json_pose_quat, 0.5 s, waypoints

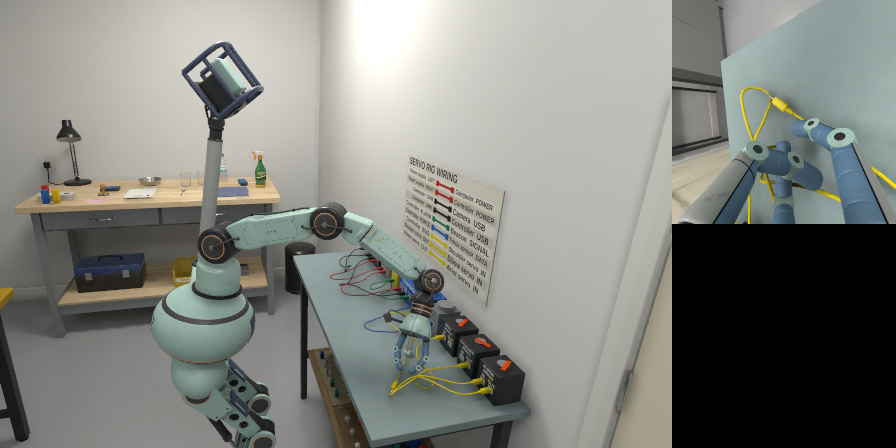R 455 -432 45, -42 -44 -79, 54 58 -61, 26, tips 0 28 103, 15 9 146, -15 8 146. Base. Camera -6 -1339 795, 25 92 -32, 97 -25 3
{"arm": {"position": [0.455, -0.432, 0.045], "rotation": [0.120, -0.348, -0.881, 0.298], "gripper": 0.026, "thumb": [0.000, 0.028, 0.103], "index": [0.015, 0.009, 0.146], "middle": [-0.015, 0.008, 0.146]}, "base": [0.000, 0.000, 0.000]}

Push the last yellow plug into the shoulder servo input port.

{"arm": {"position": [0.453, -0.437, 0.040], "rotation": [0.121, -0.370, -0.874, 0.291], "thumb": [0.000, 0.028, 0.102], "middle": [-0.016, 0.008, 0.146]}}
